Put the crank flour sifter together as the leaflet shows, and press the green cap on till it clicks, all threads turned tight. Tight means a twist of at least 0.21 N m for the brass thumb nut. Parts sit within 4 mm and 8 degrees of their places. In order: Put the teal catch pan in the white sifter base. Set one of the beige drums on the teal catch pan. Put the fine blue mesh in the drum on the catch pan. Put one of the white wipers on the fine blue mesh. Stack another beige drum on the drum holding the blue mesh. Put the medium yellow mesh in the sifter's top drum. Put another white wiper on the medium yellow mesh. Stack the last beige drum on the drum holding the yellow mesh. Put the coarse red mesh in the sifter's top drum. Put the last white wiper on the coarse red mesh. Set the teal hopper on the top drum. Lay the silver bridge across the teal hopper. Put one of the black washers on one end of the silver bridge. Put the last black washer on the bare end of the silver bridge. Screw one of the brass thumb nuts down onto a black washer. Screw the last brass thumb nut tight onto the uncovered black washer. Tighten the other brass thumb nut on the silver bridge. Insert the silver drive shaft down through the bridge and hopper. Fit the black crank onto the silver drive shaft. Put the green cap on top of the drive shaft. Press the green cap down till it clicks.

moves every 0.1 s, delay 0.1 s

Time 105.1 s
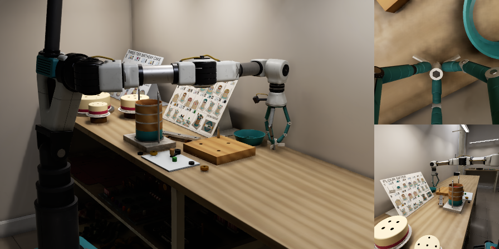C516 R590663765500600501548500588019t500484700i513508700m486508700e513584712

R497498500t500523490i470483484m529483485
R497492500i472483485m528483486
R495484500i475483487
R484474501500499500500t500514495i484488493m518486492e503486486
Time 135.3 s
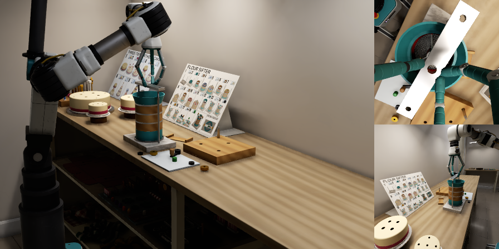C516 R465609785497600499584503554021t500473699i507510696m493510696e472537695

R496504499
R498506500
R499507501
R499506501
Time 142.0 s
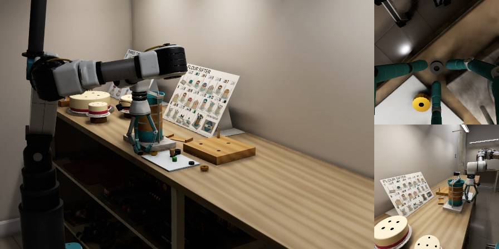C516 R456669750500600500560500580032t500477699i520511699m481511699e487568669

R499503500
hold
Rt500502500i498500500m502500500
Rt500507500i493497500m507497500
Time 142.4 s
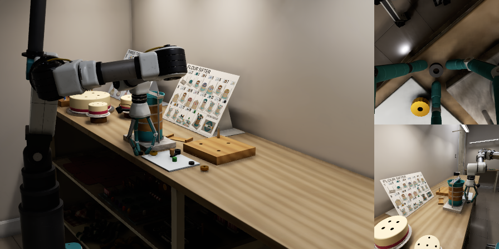C516 R456670750500600500560500580032t500477699i520511699m480511699e487569669

Rt500511500i490495500m510495500
Rt500501500i498499500m503499500
Rt500505499i493496498m507496498
Rt500509496i489493495m512493495
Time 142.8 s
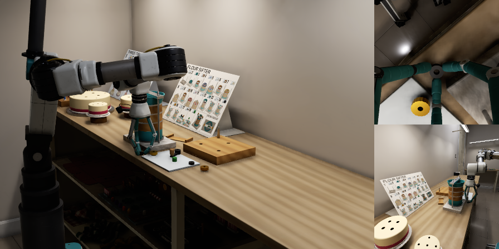C516 R456670750500600500560500580019t500484699i514508699m486508699e487569669

R498500500t500510497i488493496
R499495501
R499487500
R499472500
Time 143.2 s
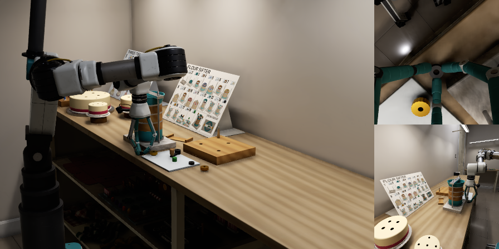C516 R456670750500600500560500580016t500485698i512508698m488507698e487569669

R498458500
R498446501
R498439501e491464488
R499435501
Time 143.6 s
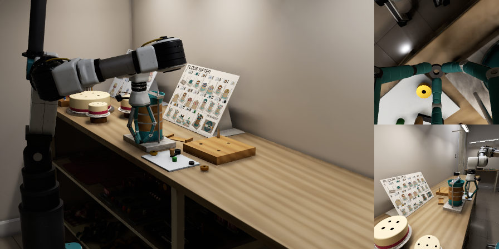C516 R456656750500600500560500580016t500485698i512508698m488507698e486562667

R500433502500499500500
R503433505500495500500
R507435509499491500500e489472497
R512439514499486500500e490476504
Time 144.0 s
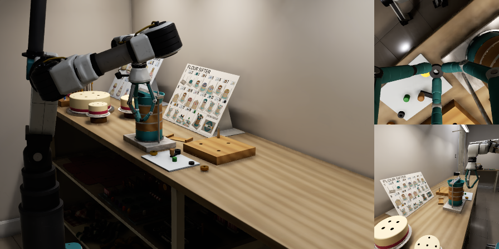C516 R457634750501600501558499581016t500485698i512508698m488507698e482550663

R516444518499482500500i490492496m510492496e493483508
R520451521499479500500e496490512
R522458521500478500500e498495514
R522464522500478500500
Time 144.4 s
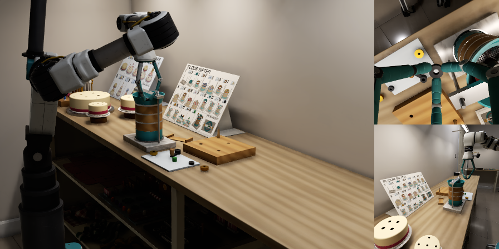C516 R463615756500600500540500592016t500485698i512507698m488507698e479543666

R521468522500477500500
R522470522500477500500
R522474522500478499500
R519487520500480499500
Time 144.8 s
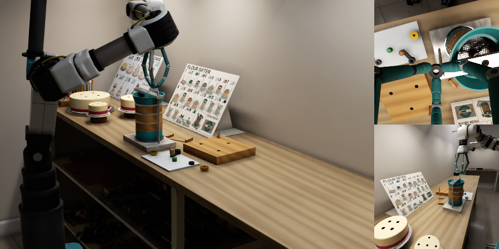C516 R471604763499600500514500599016t500485698i512507698m488507698e479542672

R516502516500483499500
R509513511
R505516505500495500500
R500511502500498499500
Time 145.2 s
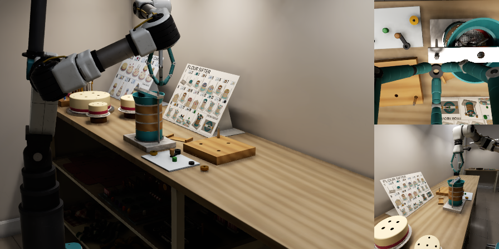C516 R476605768500600500496500600016t500485698i512507698m488507698e480545678

hold
hold
hold
hold
R498500500
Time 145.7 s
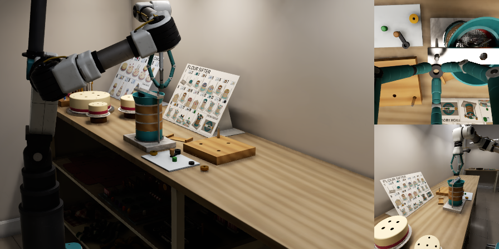C516 R476607768500600500495500600016t500485698i512507698m488507698e481547678

R496501499
R494502498
R493502498e500499497
R493502498e500499497
